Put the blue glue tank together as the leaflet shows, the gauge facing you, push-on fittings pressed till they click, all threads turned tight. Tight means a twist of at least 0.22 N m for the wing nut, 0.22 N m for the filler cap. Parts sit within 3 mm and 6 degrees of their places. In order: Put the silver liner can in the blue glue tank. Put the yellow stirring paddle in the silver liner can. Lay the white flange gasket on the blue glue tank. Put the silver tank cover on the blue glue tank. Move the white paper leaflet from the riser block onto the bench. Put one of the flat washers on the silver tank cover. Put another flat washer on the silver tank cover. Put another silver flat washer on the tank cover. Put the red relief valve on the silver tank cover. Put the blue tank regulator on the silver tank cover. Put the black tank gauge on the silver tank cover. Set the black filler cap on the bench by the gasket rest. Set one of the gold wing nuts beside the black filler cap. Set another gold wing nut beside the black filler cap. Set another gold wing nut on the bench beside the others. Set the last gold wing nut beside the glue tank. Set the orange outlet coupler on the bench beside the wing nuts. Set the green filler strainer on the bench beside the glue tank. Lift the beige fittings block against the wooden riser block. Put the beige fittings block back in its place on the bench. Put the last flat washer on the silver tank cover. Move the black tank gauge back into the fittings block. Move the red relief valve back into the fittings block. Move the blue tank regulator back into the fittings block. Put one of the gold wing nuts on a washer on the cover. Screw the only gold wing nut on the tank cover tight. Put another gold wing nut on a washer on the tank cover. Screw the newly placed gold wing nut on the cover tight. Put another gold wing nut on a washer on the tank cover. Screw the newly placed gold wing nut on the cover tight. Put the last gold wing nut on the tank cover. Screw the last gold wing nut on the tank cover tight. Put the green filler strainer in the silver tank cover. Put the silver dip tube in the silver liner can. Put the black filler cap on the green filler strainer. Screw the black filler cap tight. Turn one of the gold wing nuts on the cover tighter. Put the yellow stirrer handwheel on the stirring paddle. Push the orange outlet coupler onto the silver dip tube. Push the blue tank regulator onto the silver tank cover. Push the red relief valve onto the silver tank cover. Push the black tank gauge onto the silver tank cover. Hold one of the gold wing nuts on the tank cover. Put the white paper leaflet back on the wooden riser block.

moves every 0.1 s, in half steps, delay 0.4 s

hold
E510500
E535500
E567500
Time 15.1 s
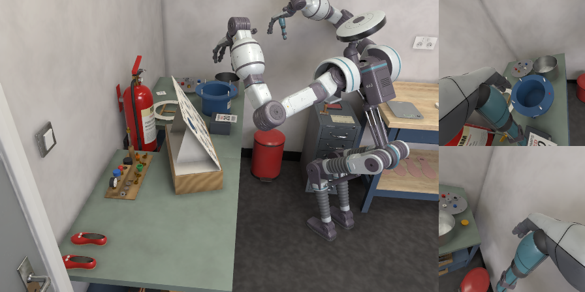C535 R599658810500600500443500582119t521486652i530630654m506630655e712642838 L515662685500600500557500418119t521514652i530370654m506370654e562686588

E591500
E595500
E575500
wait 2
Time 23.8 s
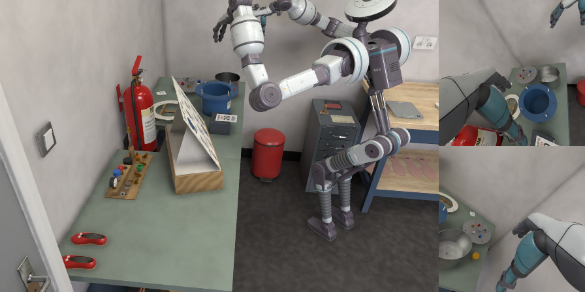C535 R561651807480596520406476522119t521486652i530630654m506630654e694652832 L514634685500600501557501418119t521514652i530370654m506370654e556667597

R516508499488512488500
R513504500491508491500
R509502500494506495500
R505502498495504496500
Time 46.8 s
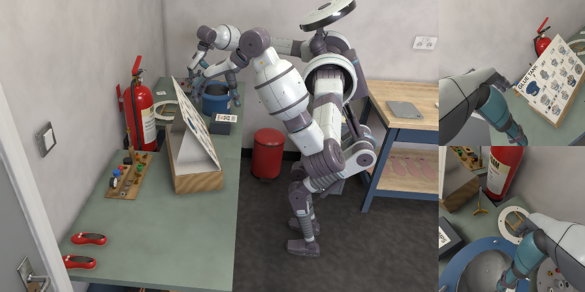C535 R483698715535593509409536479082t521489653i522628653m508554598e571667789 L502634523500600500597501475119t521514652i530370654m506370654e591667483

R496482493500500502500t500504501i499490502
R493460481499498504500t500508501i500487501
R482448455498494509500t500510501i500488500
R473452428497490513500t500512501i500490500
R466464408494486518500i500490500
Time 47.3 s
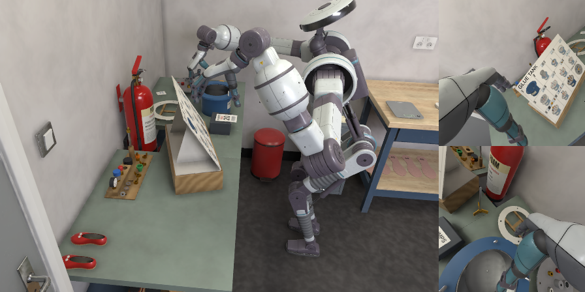C535 R483698715535593509409536479086t521486652i522629653m508555593e571667789 L502634523500600500597501475119t521514652i530370654m506370654e591667483

R462478402493482522500t500505499i500489500e463498462
R462488400490480525500t500502498i500489500
R464492402489478528500t500505499i500489500
R464498402486478526500t500508500i500489500
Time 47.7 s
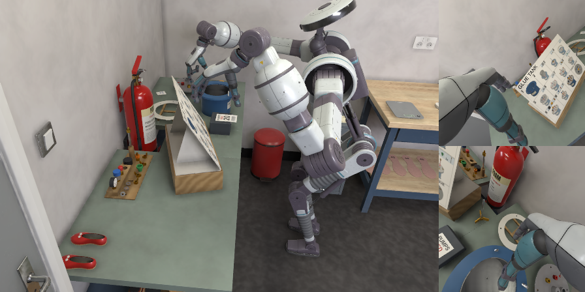C535 R479689707529595509408531476067t521496654i521612655m508555593e566664785 L502634523500600500597501475119t521514652i530370654m506370654e591667483

R464504402488480524500t500510500i501489500
R463518404489484521500t500511500i501489500e475530459
R464532410490486517500t500511500i501495500e477530458
R475546434493490512500t500511500i500495500
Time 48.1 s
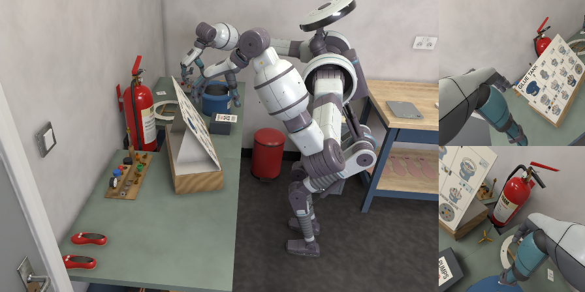C535 R471686686512599506409514462053t521504653i521599655m508555593e558665777 L502634523500600500597500475119t521514652i530370654m506370654e591667483

R484550463494494508500t500511500i500497500
R495536487t500511500
Rt500506500i500499500
R500502502499500502500t501504499i501493499m500500499
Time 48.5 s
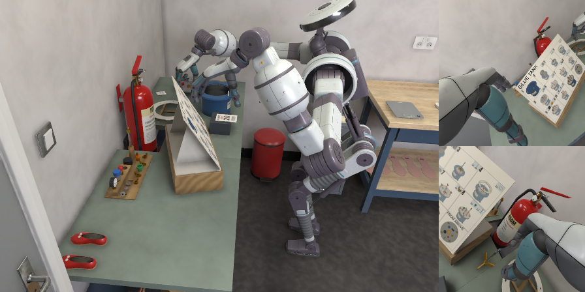C535 R463689667498600499413498450035t521516653i522587655m508555593e552671768 L502634523500600500597501475119t521514652i530370654m506370654e591667483

Rt500499500i500499500m501500500
Rt500503500m500500501
Rt500504500i500498500m500500501
R500500500t501514497i502488497m500500497
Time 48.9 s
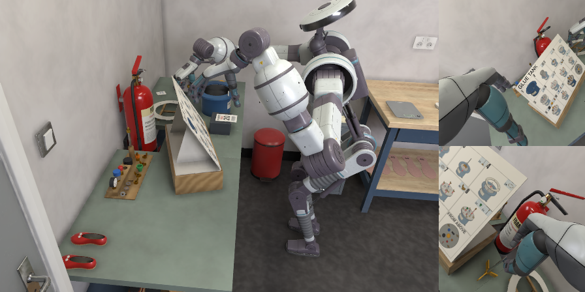C535 R461696662495600497415494448021t521528653i523584655m508555593e552676765 L502634523500600500597501475119t521514652i530370654m506370654e591667483

Rt500501500i500501500m500500499
R500500500t499499501m500500501
Rm500500502
hold
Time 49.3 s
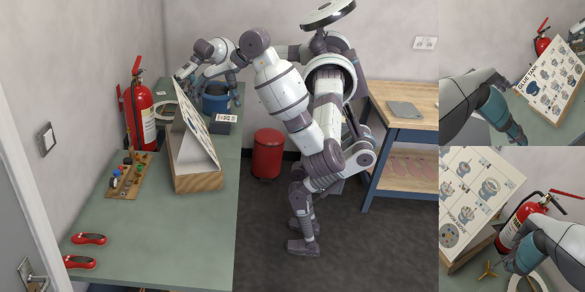C535 R461696662494600496415493448018t522530653i523582655m509554593e552677766 L502634523500600500597501475119t521514652i530370654m506370654e591667483

hold
hold
R497524503
R495548505
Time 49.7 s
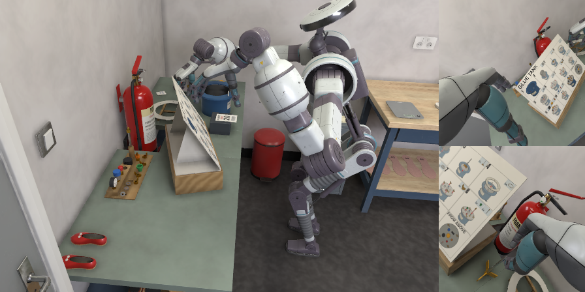C535 R461696662494600496415493448015t521533653i523581655m509554593e552677766 L502634523500600500597501475119t521514652i530370654m506370654e591667483

R497568505
R499566502
R500560500e509524502
R500544500
R500524500
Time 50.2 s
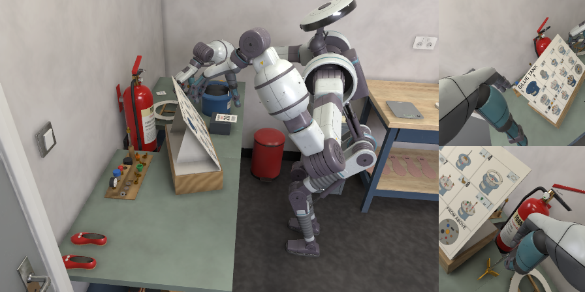C535 R460700662494600496415493448016t521532654i523583655m509555593e553679766 L502634523499600500597501475119t521514652i530370654m506370654e591667483

hold
hold
Rt500504499i500499500
Rt500507499i500496500
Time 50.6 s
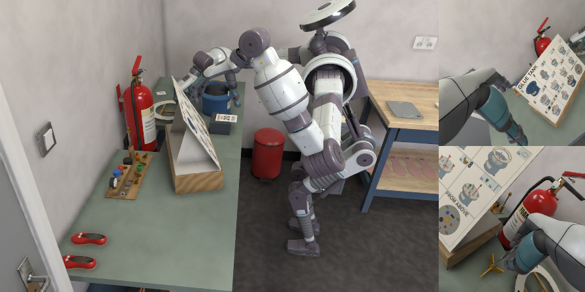C535 R460713662494600496415493448016t521532654i523583655m509555593e555685766 L502634523500600500597501475119t521514652i530370654m506370654e591667483

Rt500507500
Rt500504500i500495500
Rt500503500i500495500
Rt500504500i500495500
Ri500495500
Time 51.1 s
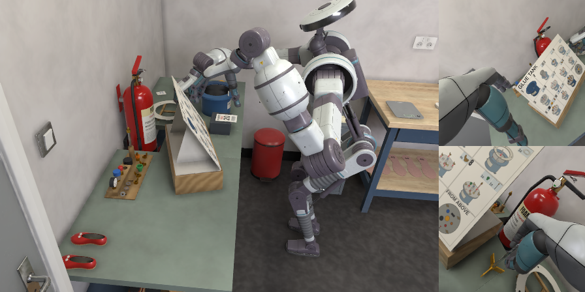C535 R460713662494600496415493448013t521535653i523582655m509554593e556685766 L502634523500600500597501475119t521514652i530370654m506370654e591667483

Rt500504500i501495500
Rt500504500i501495500
Rt500505500i501495500
Rt500505500i500495500
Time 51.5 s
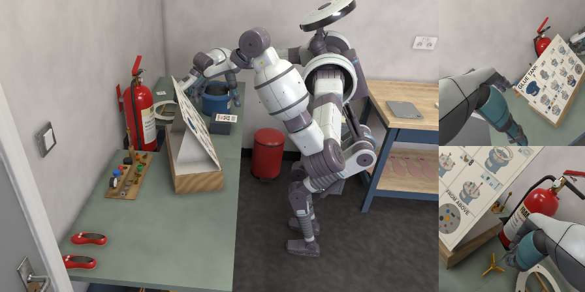C535 R460713662494600496415493448005t521540653i524576655m509555593e556685766 L502634523500600500597501475119t521514652i530370654m506370654e591667483

Rt500501500i500499500
Rt501506498i501494498m500500498
Rt501511496i502489496m500499496
Rt502514495i503486495
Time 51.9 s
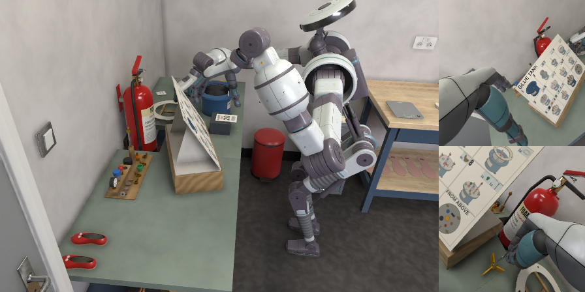C535 R460713662494600496415493448000t521545654i525570655m509555593e556685766 L502634523500600500597501475119t521514652i530370654m506370654e591667483

Ri502487495m500500496
Rt502514496i502485495m500500496
Rm500500496
Ri502486495m500500496
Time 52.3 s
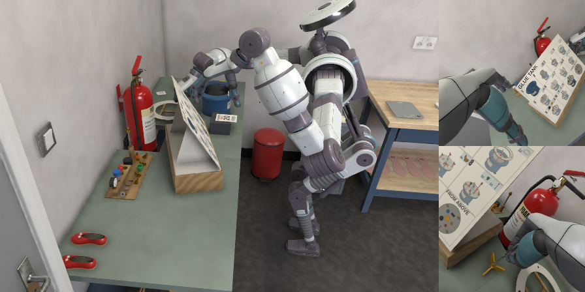C535 R460713662494600496415493448000t521546653i525569655m509554590e556685766 L502634523500600500597501475119t521514652i530370654m506370654e591667483

R500496500
R500474500m500500496
R500446502
R509418510m500500496
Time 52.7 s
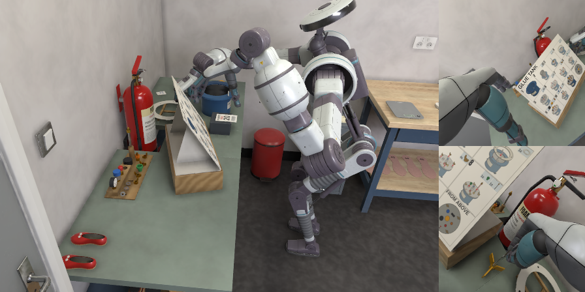C535 R460713662494600496415493448000t521546653i525568655m509554586e556685766 L502634523500600500597501475119t521514652i530370654m506370654e591667483

R518408522502504500500
R532404543502506500500e511450536
R542412559500508498500t503515495m500502499e526452551
R549416570500510498500
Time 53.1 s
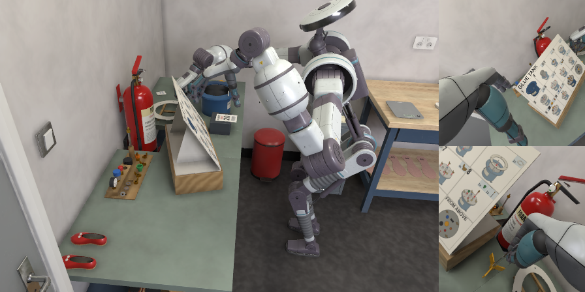C535 R460706663494600496415493448000t521546653i525568655m509554581e555683766 L502634523500600500597501475119t521514652i530370654m506370654e591667483

R552420573500514498500
R554424575500514500500
R556426574500516498500
R557428576501516498500e547458554
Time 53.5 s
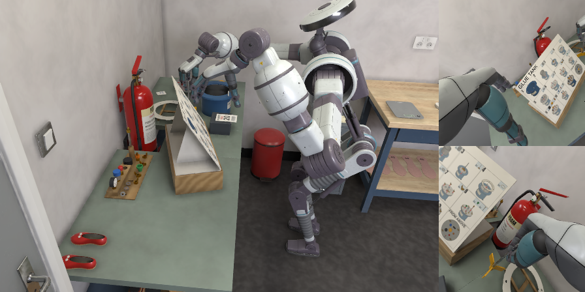C535 R467688672494600497413493452000t521546653i525568655m509555579e557674773 L502634523500600501597501475119t521514652i530370654m506370654e591667483

R558432580501518498500e551456555
R561438583501516498500e558462555
R561444585500516498500e561470552
R564454587500514498500e572476556
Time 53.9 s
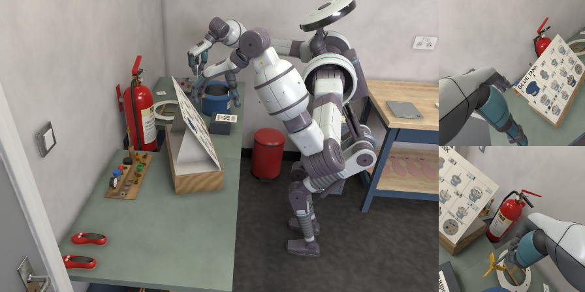C535 R477674685493600497409492460000t521547653i525568655m509556579e566667784 L502634523500600501597501475119t521514652i530370654m506370654e591667483

R565470591501512498500
R560500582501508498500
R551532569501506498500
R532566543500504498500
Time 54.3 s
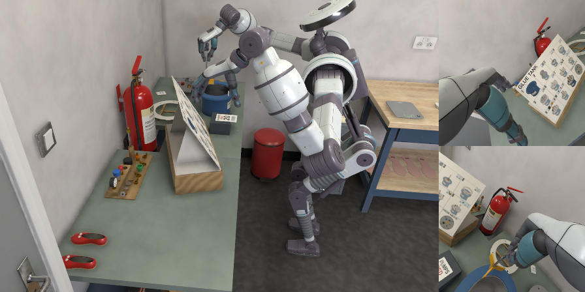C535 R489661701493600498405493471000t521547653i525568655m509556579e577659796 L502634523499600501597501475119t521514652i530370654m506370654e591667483

R514584521500504500500
R503596505e536536513
R500596502
R500596500
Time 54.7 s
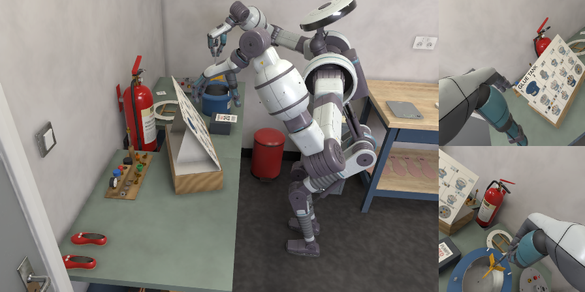C535 R502662719493600499403493478000t521547653i525568655m509556579e594659806 L502634523499600501597501475119t521514652i530370654m506370654e591667483

R500596502
R500594502
R502588500
R502568500e519522501
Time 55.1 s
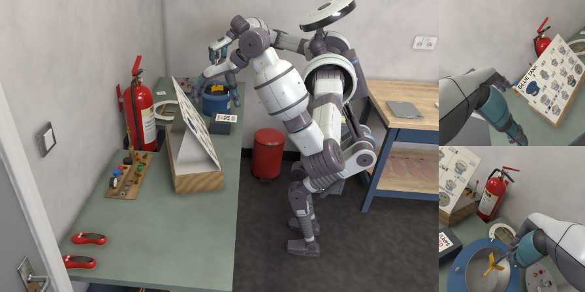C535 R503679721493600499403493479000t521547653i525568655m509556579e603667809 L502634523500600501597501475119t521514652i530370654m506370654e591667483

R500544500e513510501
R500518500500500500500
hold
R500502500
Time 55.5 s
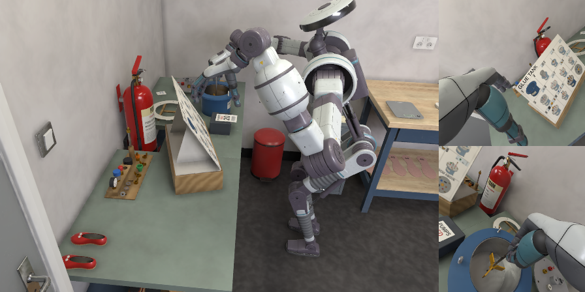C535 R503698721493600499403493479000t521547653i525568655m509556579e608676810 L502634523499600501597501475119t521514652i530370654m506370654e591667483

R500500500
hold
R502504500
R502508501
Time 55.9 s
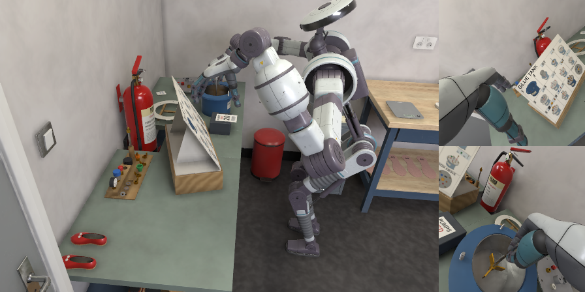C535 R503704721493600499403493479000t521547653i525568655m509556579e609677810 L502634523500600500597501475119t521514652i530370654m506370654e591667483

R502510501t504514495i502487495
R502508500
R500508500
R500508500
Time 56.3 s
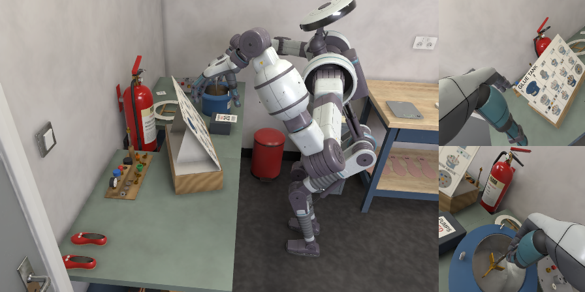C535 R503704721493600499403493479000t521547653i525568655m509556579e609677810 L502634523500600500597501475119t521514652i530370654m506370654e591667483

R500508500
R500508500
R500500500
hold
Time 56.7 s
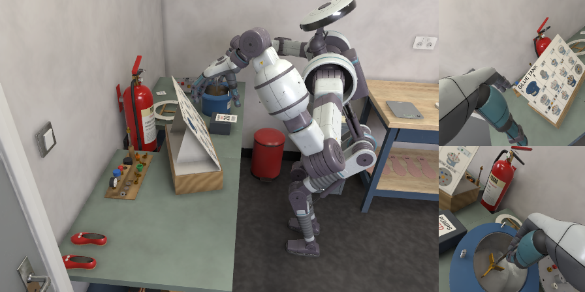C535 R504706721493600499403493479000t521547653i525568655m509556579e610678810 L502634523500600500597501475119t521514652i530370654m506370654e591667483

R498500500
hold
hold
hold
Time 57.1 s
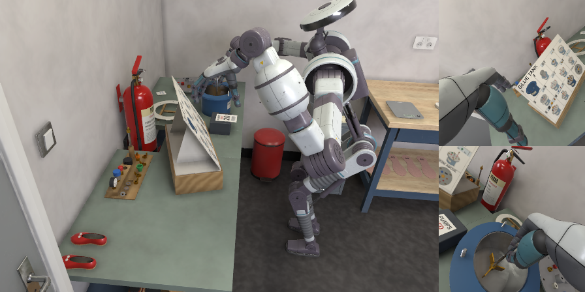C535 R504707721493600499403493479000t521547653i525568655m509556579e610678810 L502634523499600500597501475119t521514652i530370654m506370654e591667483

R500490500
R500482500
R500482500
hold
hold
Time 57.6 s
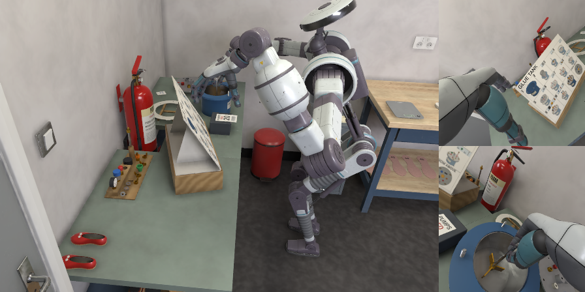C535 R503707721493600499403493479000t521547653i525568655m509556579e610678810 L502634523500600500597501475119t521514652i530370654m506370654e591667483

hold
hold
hold
R500500498
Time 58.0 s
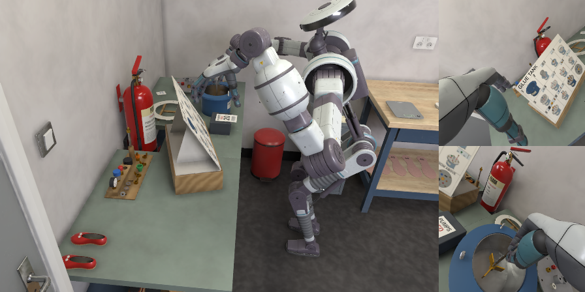C535 R503704721493600499403493479000t521547653i525568655m509556579e610677810 L502634523500600500597501475119t521514652i530370654m506370654e591667483

hold
hold
hold
R500502500
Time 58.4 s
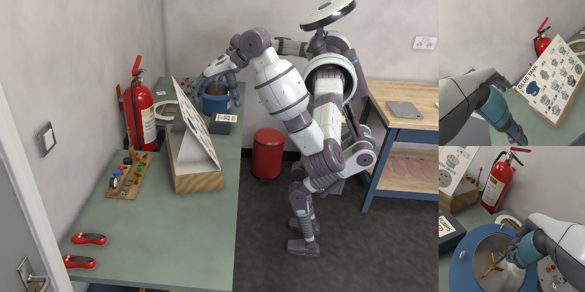C535 R503704721493600499403493479000t521547653i525568655m509556579e610677810 L502634523500600500597501475119t521514652i530370654m506370654e591667483

R500504500
R500506500
R500506500
R500508500
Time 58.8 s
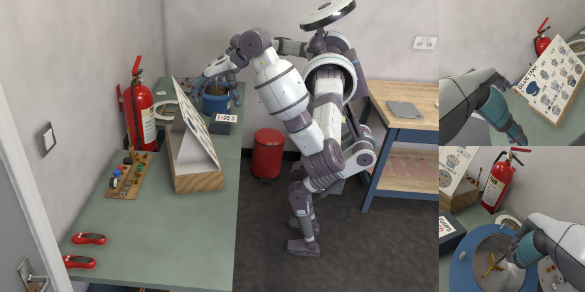C535 R503704721493600499403493479000t521547653i525568655m509556579e609678810 L502634523500600500597501475119t521514652i530370654m506370654e591667483

R500508500
R500508500
R500508500
R502510500
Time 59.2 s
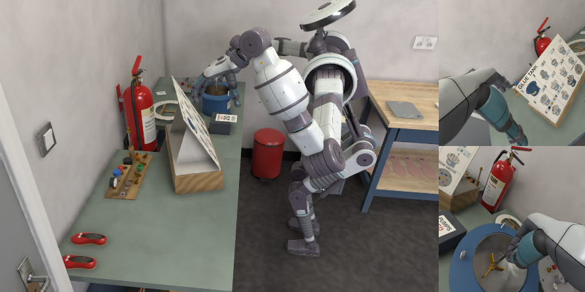C535 R503705721493600499403493479000t521547653i525568655m509556579e610678810 L502634523500600500597501475119t521514652i530370654m506370654e591667483

R504510499499500502500
R504510501499500504500
R505510503
R504508501499500502500
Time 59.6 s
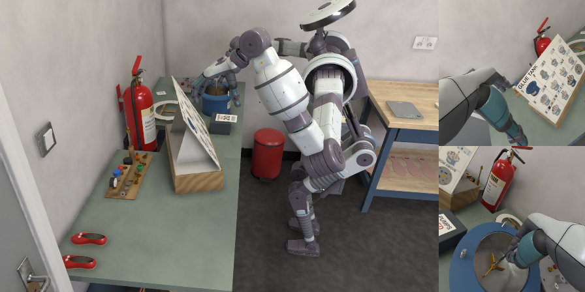C535 R503707721494600499403493479000t521547653i525568655m509556579e610679810 L502634523500600500597501475119t521514652i530370654m506370654e591667483

R502506500
R500506500
R500500500
hold
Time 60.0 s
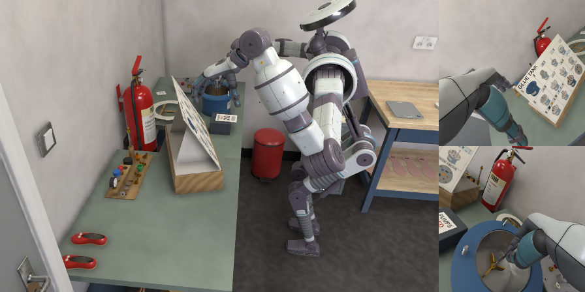C535 R504710721492600498403491479000t521547653i525568655m509556579e612680810 L502634523500600501597501475119t521514652i530370654m506370654e591667483

hold
hold
hold
hold
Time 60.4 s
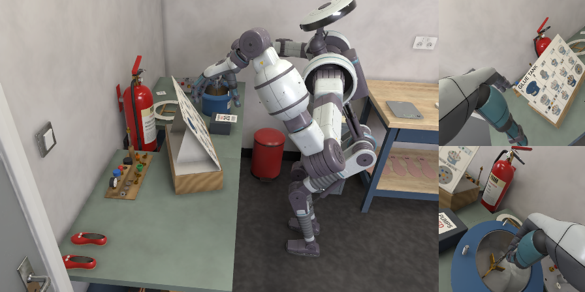C535 R504710721491600498403491479000t521547653i525568655m509556579e613680810 L502634523500600500597501475119t521514652i530370654m506370654e591667483

Rt503509498i502491497
Rt500502499i500498499
Rt500499500i500501500
hold
Rt501499500i500501500
hold
Rt501496500i500503500
Rt501492500i499509499m500498504
Rt500492500i499509499m500499504
Rt500496500i499506500m500499509
Ri500501500m500500505
hold
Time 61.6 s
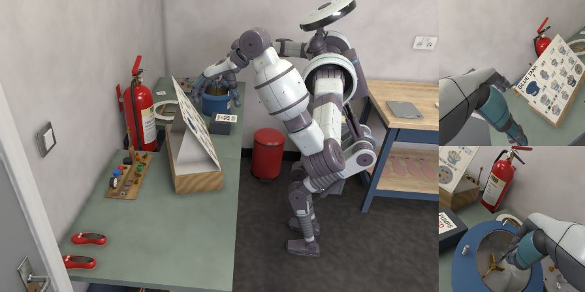C535 R504710721491600498403491479000t521543653i524572655m509556579e613680810 L502634523500600500597501475119t521514652i530370654m506370654e591667483

R500494500i500499500m500500503
R500478500
R500460500
R500446500m500500503
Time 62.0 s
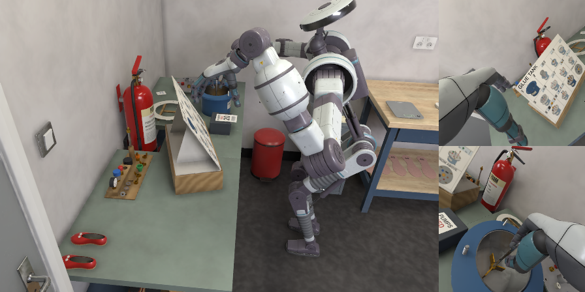C535 R504710721491600498403491479009t521537653i523580655m509554587e613680810 L502634523500600500597501475119t521514652i530370654m506370654e591667483

R500442500
R500448500m500500503
R500462500
R500480500
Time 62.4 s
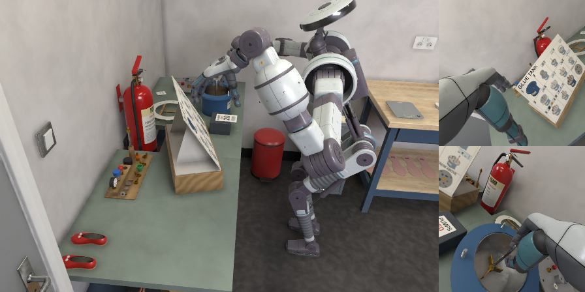C535 R504704721491600498403491479009t522538653i524579655m509554589e612679810 L502634523500600500597501475119t521514652i530370654m506370654e591667483

hold
hold
hold
Rt499497501i499504501
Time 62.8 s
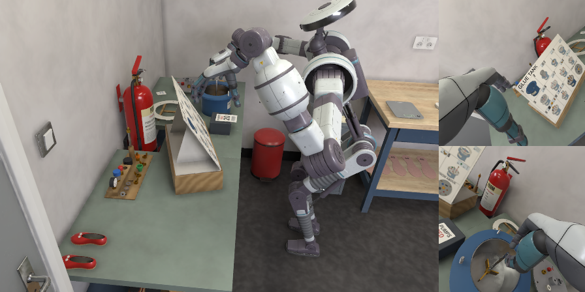C535 R504695721491600498403491479009t522538653i524579655m509554592e610675810 L502634523500600500597501475119t521514652i530370654m506370654e591667483

Rt499485503i498518503
Rt500467503i498536502
Rt501460500i499541498
Rt501463496i500533495
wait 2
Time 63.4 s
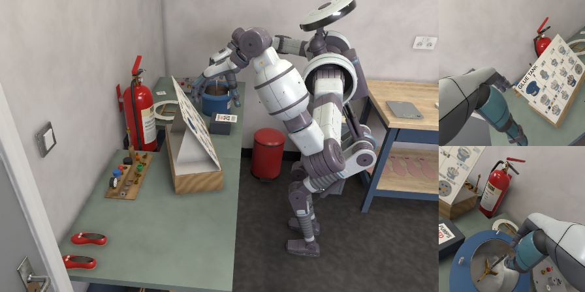C535 R504695721491600498403491479022t521530655i522589657m509554593e609675810 L502634523500600500597501475119t521514652i530370654m506370654e591667483

hold
R493478496500496500500t499500500i500499500
R481458490502490500500t500504501i500496501
R455456479502486500500t500508501i500493501e446484481
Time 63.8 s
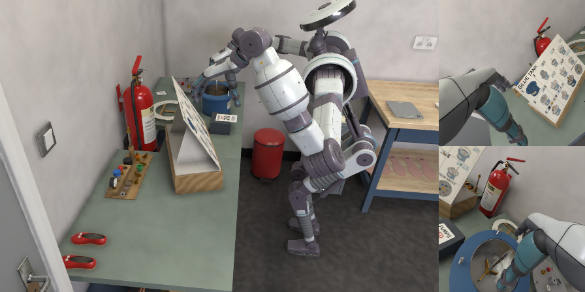C535 R504695721491600498403491479083t522489653i521629653m509554593e609675810 L502634523500600500597501475119t521514652i530370654m506370654e591667483

R434476468500482500500t500510501i500491501e430492470
R415502460500476498500t500511500i500490501
R408522457500470498500t500510500i500490501
R411534459500466500500t500511500i500489500
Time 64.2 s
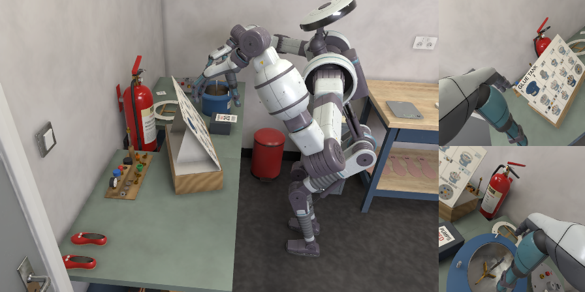C535 R503690720491600498403491476083t521488652i522627653m509554593e607674810 L502634523499600500597501475119t521514652i530370654m506370654e591667483

R418538461500464500500t500511500i500489500
R427540465502464500500t500510496i500490495
R432540468500464502500t501511489i501490490
R439540472500462502500t502510485i502490485
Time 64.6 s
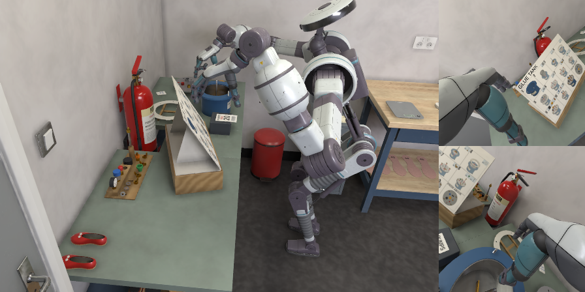C535 R485690711494600497410493457061t522503653i522614655m509554593e591674802 L502634523500600500597500475119t521514652i530370654m506370654e591667483

R442540474500462500500t502507486i502493487
R444540473502462500500t501505490
R443542471502464500500t500503494i501498495e444506444
R441542472502464500500t500502497
